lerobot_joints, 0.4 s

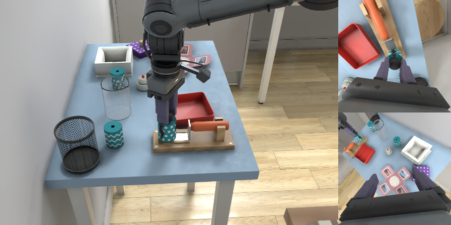R joints 29 36 -45 117 -67 -37 -98, 427 -43 239, 30 51 -80, 77 -63 -12, 94. L joints 34 54 -48 79 -76 -27 67, 444 428 101, 0 0 -100, 53 85 0, 31. Torso joints 685. Base. Camera 467 1075 612, -3 -79 -62, -100 5 -1
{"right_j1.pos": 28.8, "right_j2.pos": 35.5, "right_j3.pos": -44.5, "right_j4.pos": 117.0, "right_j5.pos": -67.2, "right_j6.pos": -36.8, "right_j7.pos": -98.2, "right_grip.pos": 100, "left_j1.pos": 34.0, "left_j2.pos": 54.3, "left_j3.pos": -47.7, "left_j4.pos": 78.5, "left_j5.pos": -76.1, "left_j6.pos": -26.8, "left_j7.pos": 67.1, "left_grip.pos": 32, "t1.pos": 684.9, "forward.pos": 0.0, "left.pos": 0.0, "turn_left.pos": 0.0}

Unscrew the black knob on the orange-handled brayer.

{"right_j1.pos": 28.9, "right_j2.pos": 35.5, "right_j3.pos": -44.5, "right_j4.pos": 117.2, "right_j5.pos": -67.4, "right_j6.pos": -36.8, "right_j7.pos": -97.9, "right_grip.pos": 100, "left_j1.pos": 34.8, "left_j2.pos": 54.7, "left_j3.pos": -48.9, "left_j4.pos": 78.8, "left_j5.pos": -75.9, "left_j6.pos": -26.2, "left_j7.pos": 120.3, "left_grip.pos": 0, "t1.pos": 683.6, "forward.pos": 0.0, "left.pos": 0.0, "turn_left.pos": 0.0}
